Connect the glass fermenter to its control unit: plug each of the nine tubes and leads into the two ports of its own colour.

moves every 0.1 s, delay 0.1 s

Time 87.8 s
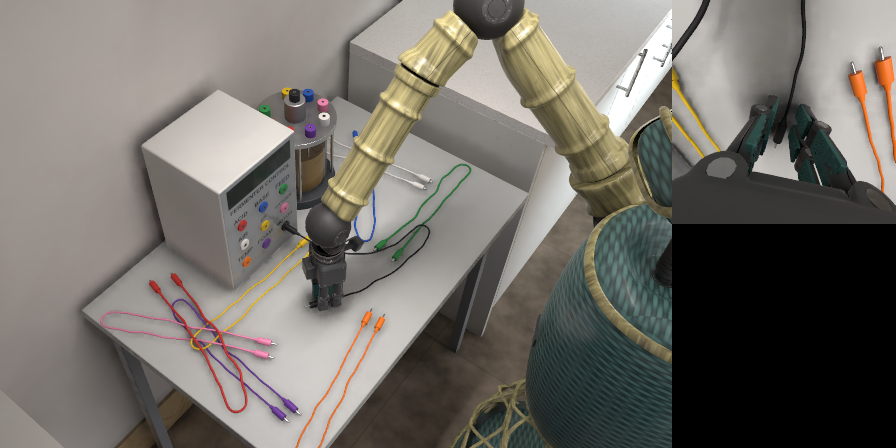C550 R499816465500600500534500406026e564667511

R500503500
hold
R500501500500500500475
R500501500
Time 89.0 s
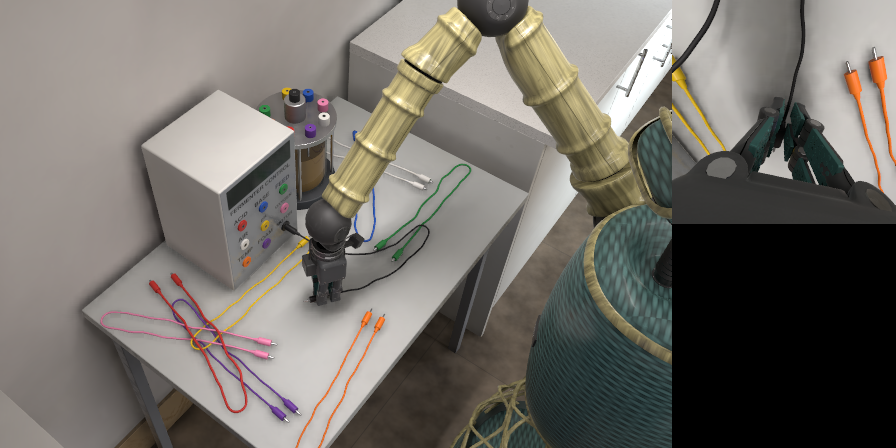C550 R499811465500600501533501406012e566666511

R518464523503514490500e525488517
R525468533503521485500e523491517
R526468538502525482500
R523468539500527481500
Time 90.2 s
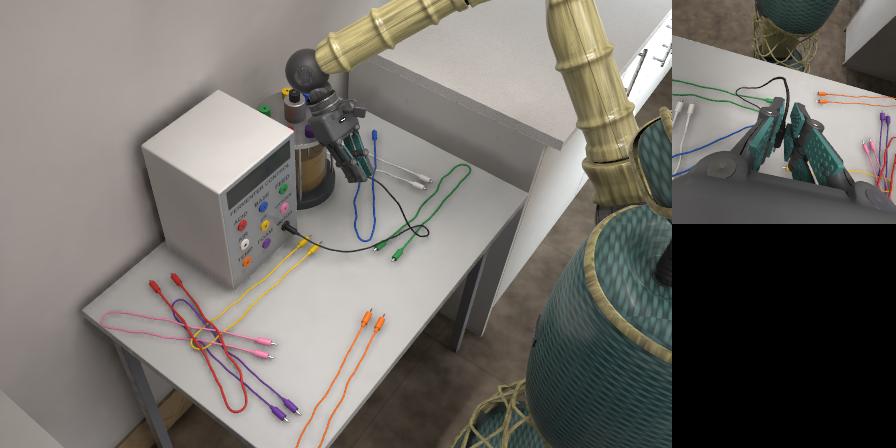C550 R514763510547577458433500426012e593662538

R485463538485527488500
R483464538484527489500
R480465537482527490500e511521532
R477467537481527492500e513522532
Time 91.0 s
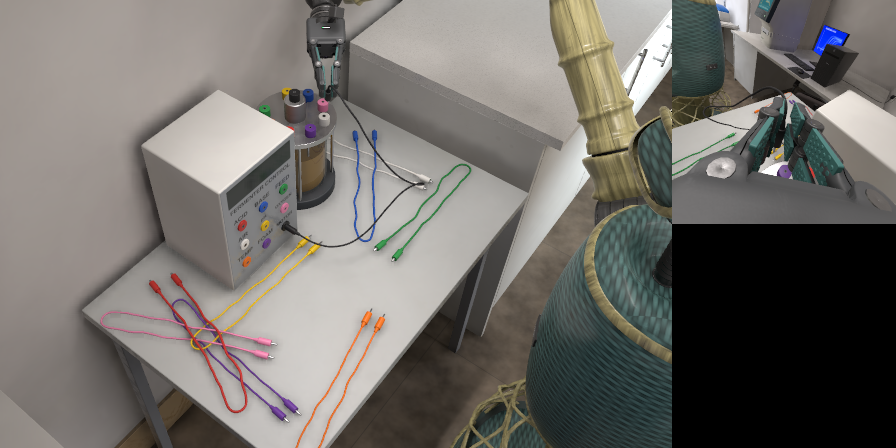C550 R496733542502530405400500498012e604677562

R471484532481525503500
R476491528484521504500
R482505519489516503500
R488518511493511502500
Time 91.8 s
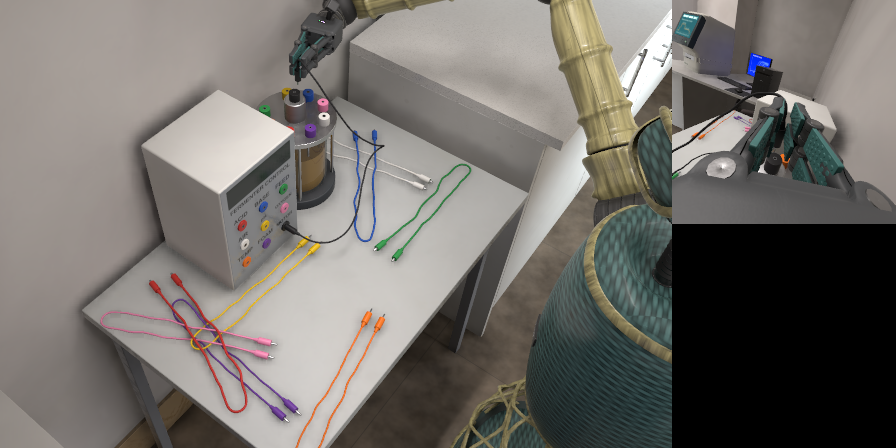C550 R483735557463500407407500537012e611691576

hold
hold
R500500499
hold
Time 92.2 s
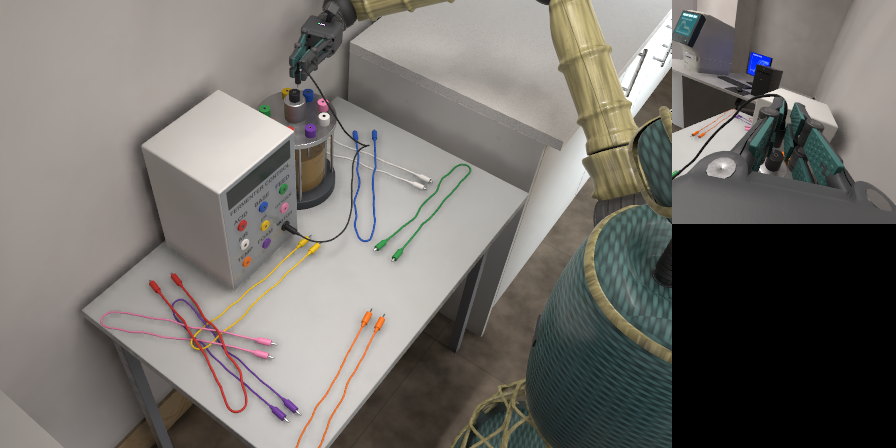C550 R483736557463500407407499537012e611692576

hold
hold
R500499499
R500499498
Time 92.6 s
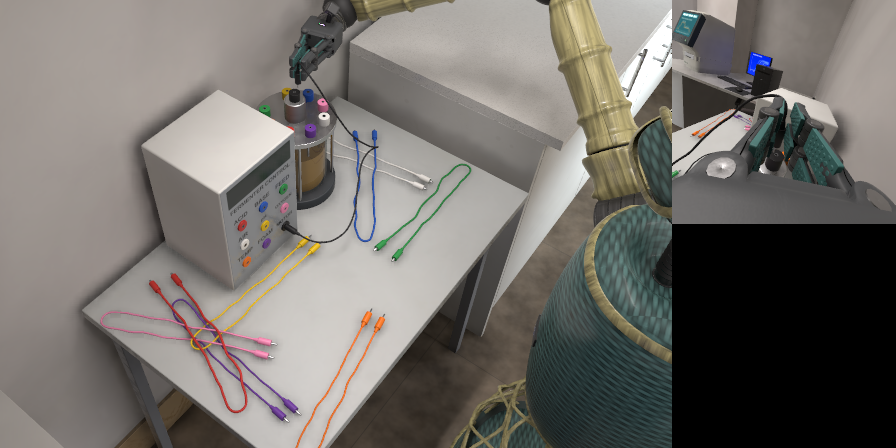C550 R483736557463500407407499537012e611692576

hold
hold
hold
hold
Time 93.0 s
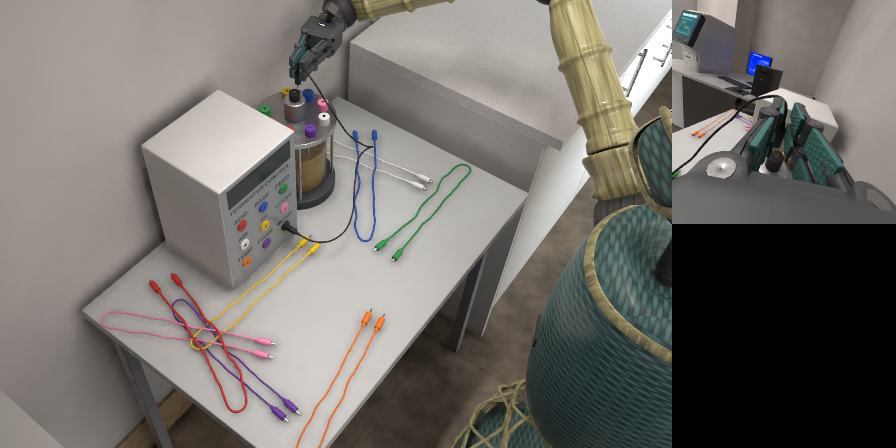C550 R483736557463500407407499537012e611692576

R500499499
hold
R498499499
R497500499
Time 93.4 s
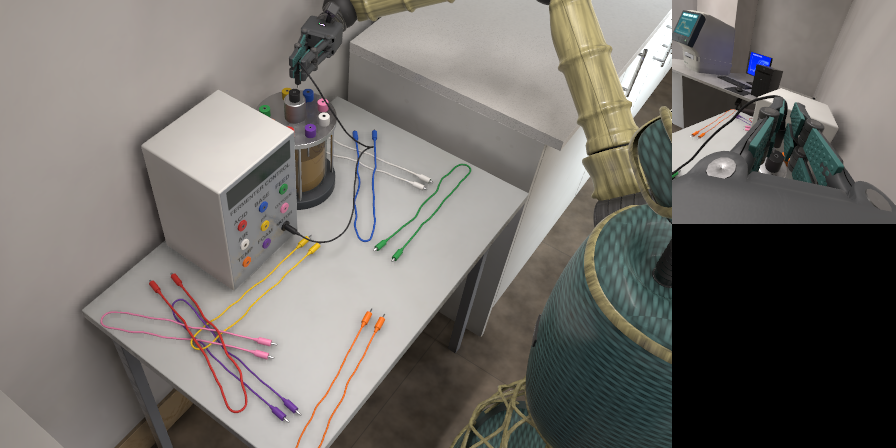C550 R483736557463500407407499537012e611692576

R496501499
R496502499
R498503499
R499505499
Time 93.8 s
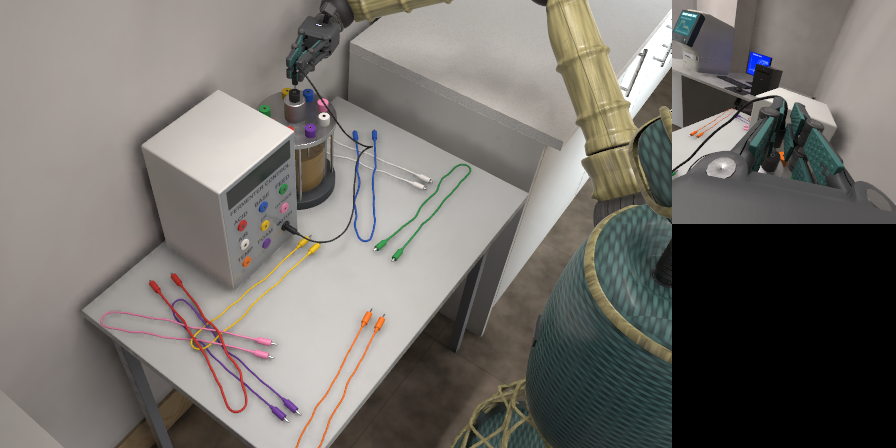C550 R481737557463500407407499537012e609692576

R500505499
R500504499
R500504499
R500504499
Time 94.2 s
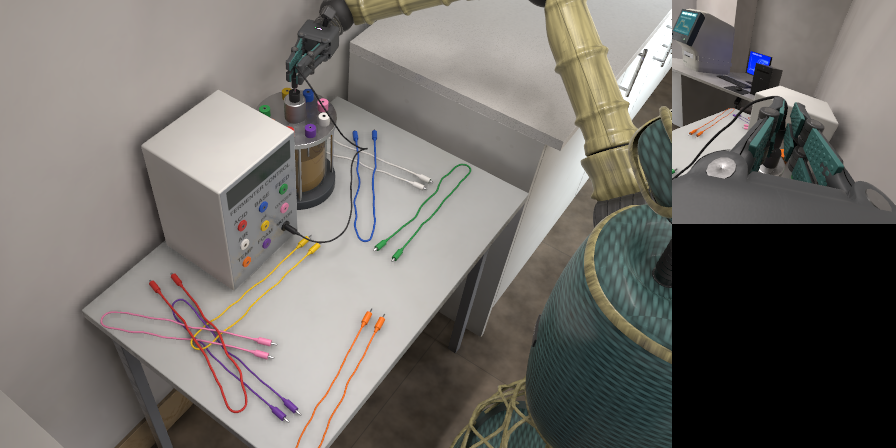C550 R481739557463500407407499537012e608693576

R500505500
hold
hold
hold
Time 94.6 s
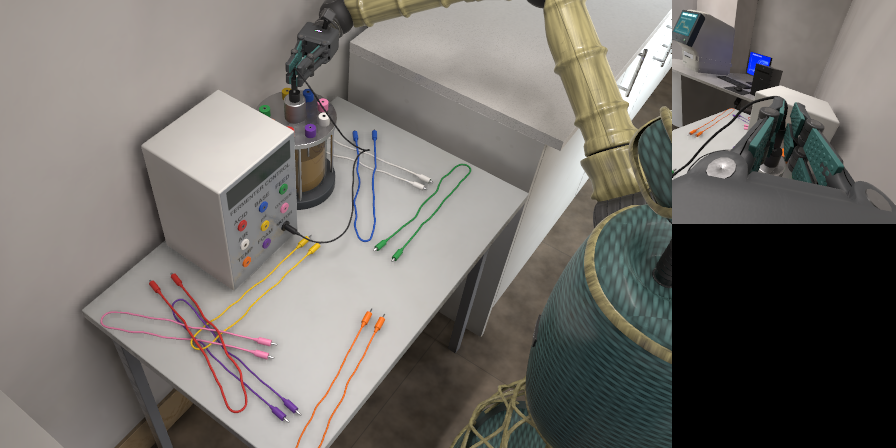C550 R481740556463500407407499537012e608694577

R500503501
R500505501
R500506501
R501506501
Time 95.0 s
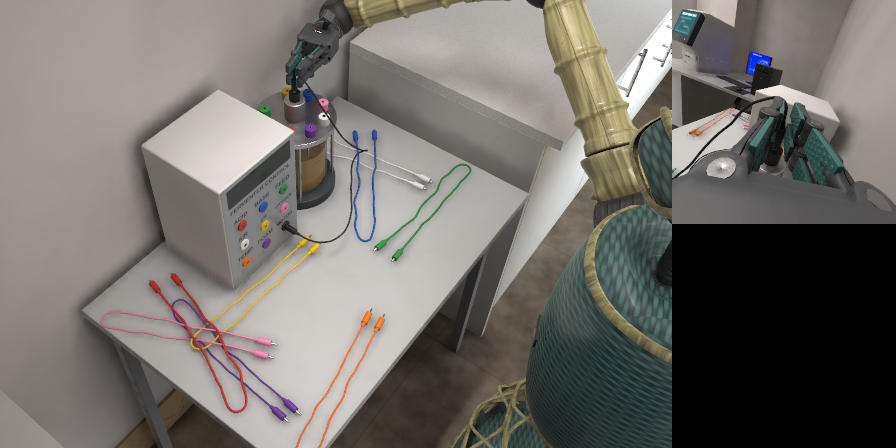C550 R481741556463500407407499537012e608694577

R501507501
R500509501
R500510501
R500511501
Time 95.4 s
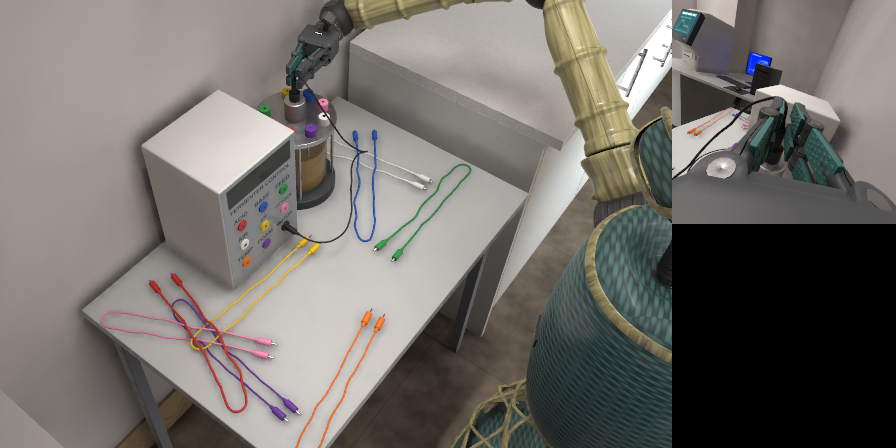C550 R481742556463499407407499537012e608695577

R500510501
hold
hold
hold
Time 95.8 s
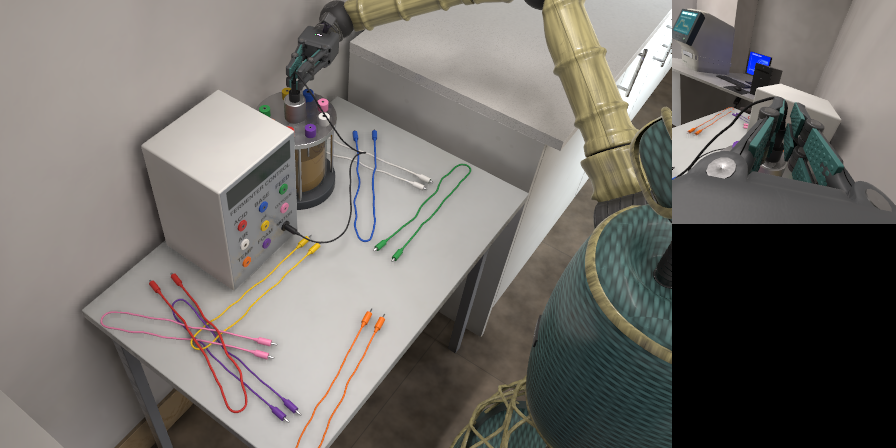C550 R481742556463499407407499537012e607695577

hold
R500504501
R500501501
R500499501
R501497501501500500514
hold
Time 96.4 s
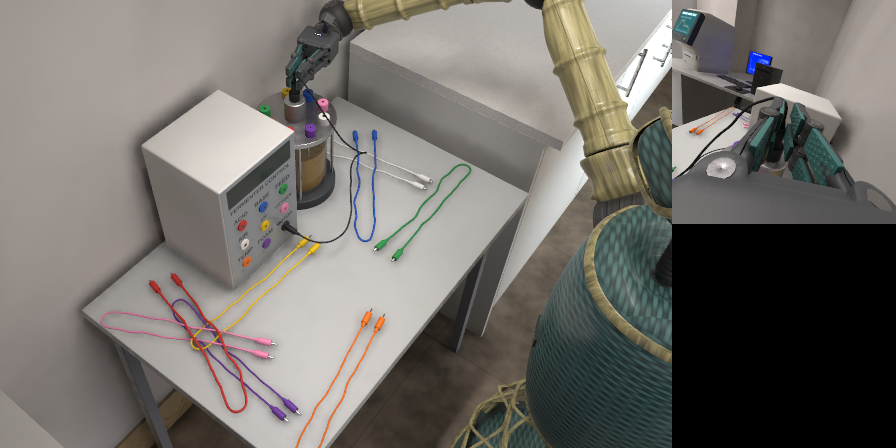C550 R481742556463500407407500537012e607695577

hold
hold
hold
hold
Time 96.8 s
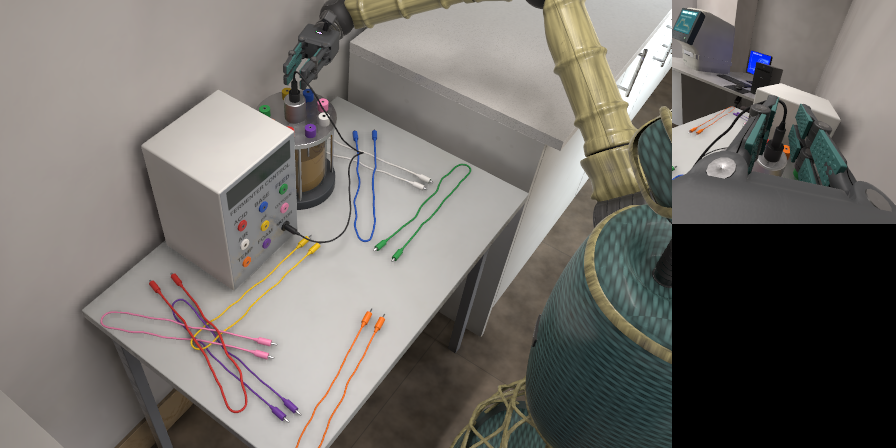C550 R481742557463500407407499537026e608695577

hold
hold
hold
hold
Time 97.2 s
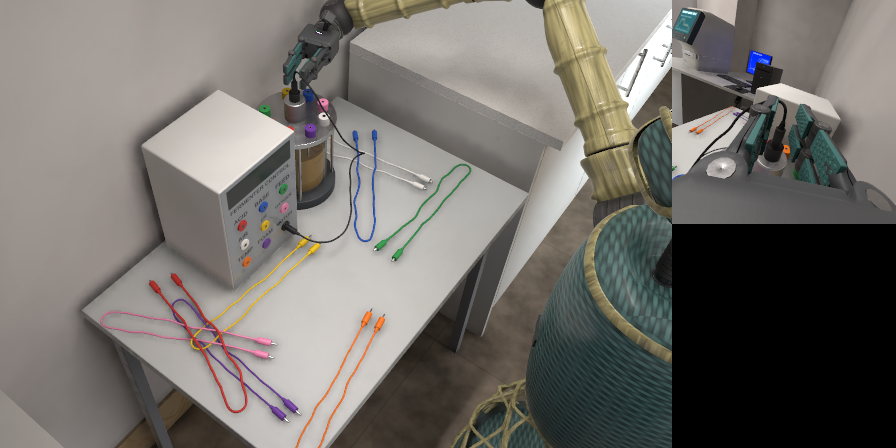C550 R481742557463500407407499537026e608695577

hold
R504499510
R509498522
R513497530
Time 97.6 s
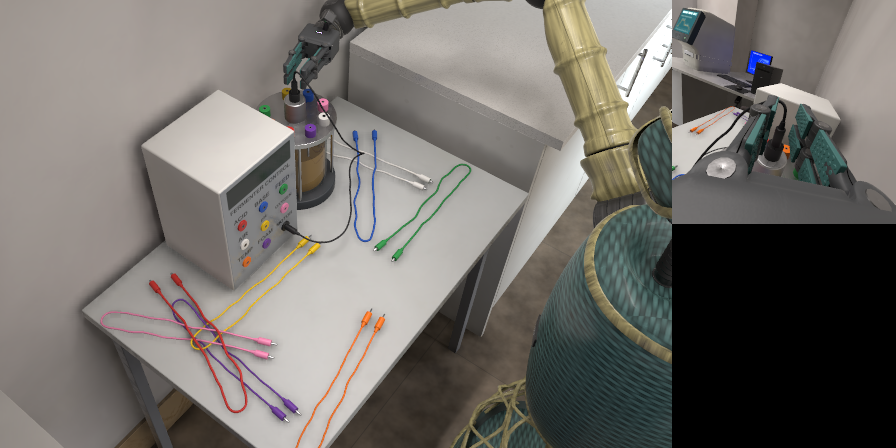C550 R481741558463500407407499537026e608695577

R514497529500501500540
R517497513501504499500
R520498495503507499500
R524499474505509498500e552488505
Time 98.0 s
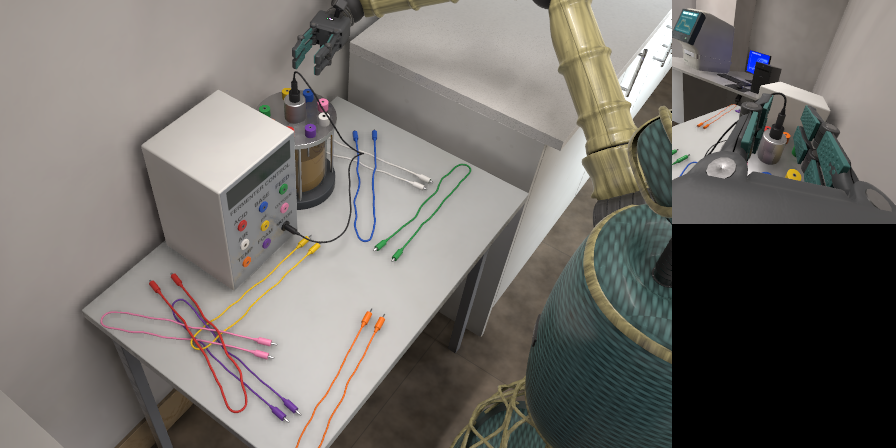C550 R488741569460501408408500540052e615696580

R526502459507511496500e566497510
R525506449509510494500e558491502
R522510443511507492500e538475488
R516518439513501489500
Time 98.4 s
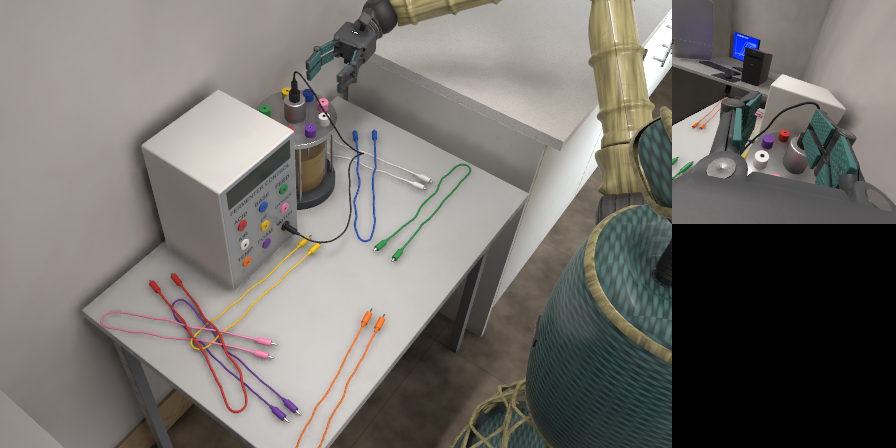C550 R498742554447511416415500553066e639692582

R510525438516495486500
R505529440518492485500
R504530443518492485500
R506530446518494486500
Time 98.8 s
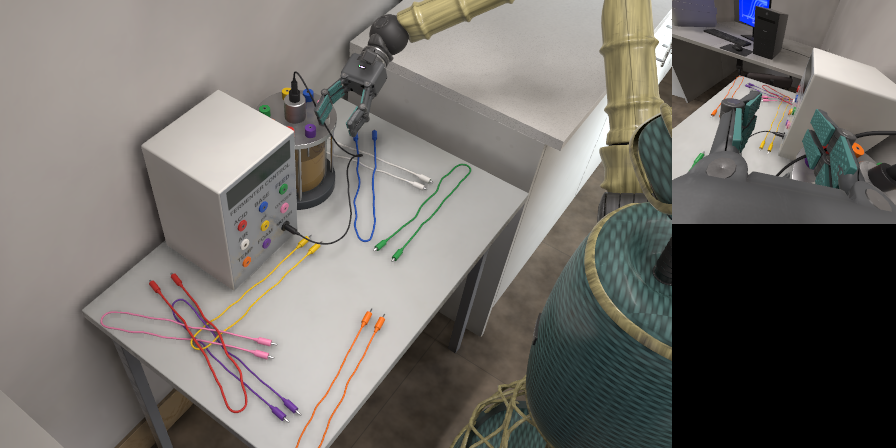C550 R503752528455539420414504550066e635673568

R507529449518496487500
R507529447519496487500e467468448
R506528443520495487500e471480459
R506528444521495488500e469485461
